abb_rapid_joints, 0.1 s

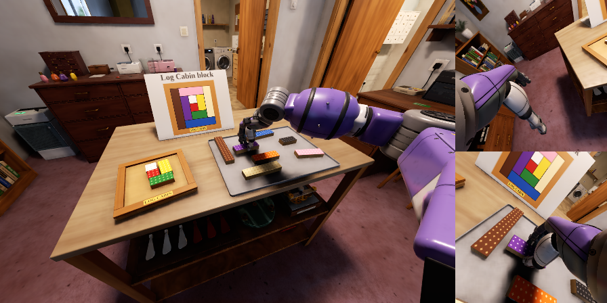R joints 100 78 -64 107 59 -65 46, 555 -393 35, 0 0 -100, 97 -23 0, 28, tips 15 25 124, 23 67 126, 6 68 125, -10 40 58. L joints 114 79 -36 115 85 -98 32, 462 353 246, 0 0 -100, -100 0 0, 96, tips 15 12 123, 21 -106 124, 4 -106 125, -12 -107 122. Torso joints 261. Base. Head -35 37. Camera 199 -50 377, 65 -46 -61, -58 -81 0
T_ROB_R: MoveAbsJ [100.3,78.0,-63.6,107.0,59.5,-64.9,46.2], vmax, fine, tool0;
T_ROB_R: g_MoveTo 27.7;
T_ROB_R: Set_thumb [14.8,24.9,124.4];
T_ROB_R: Set_index [23.4,67.5,125.5];
T_ROB_R: Set_middle [5.7,67.7,125.4];
T_ROB_R: Set_ring [-9.8,40.5,58.4];
T_ROB_L: MoveAbsJ [114.4,78.8,-36.4,115.5,84.5,-98.2,32.1], vmax, fine, tool0;
T_ROB_L: g_MoveTo 96.0;
T_ROB_L: Set_thumb [15.1,12.0,123.1];
T_ROB_L: Set_index [21.1,-105.7,124.2];
T_ROB_L: Set_middle [4.0,-106.2,125.3];
T_ROB_L: Set_ring [-12.5,-106.9,121.5];
Set_torso [261.3];
Set_base [0.0,0.0,0.0];
Set_head [-35.5,37.4];

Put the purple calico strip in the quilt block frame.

T_ROB_R: MoveAbsJ [102.6,77.7,-62.1,107.1,62.7,-67.3,42.1], vmax, fine, tool0;
T_ROB_R: g_MoveTo 13.0;
T_ROB_R: Set_thumb [17.8,53.0,114.6];
T_ROB_R: Set_index [21.6,51.7,120.6];
T_ROB_R: Set_middle [5.3,53.2,120.1];
T_ROB_R: Set_ring [-9.8,41.4,56.4];
Set_base [-0.1,-0.1,0.0];
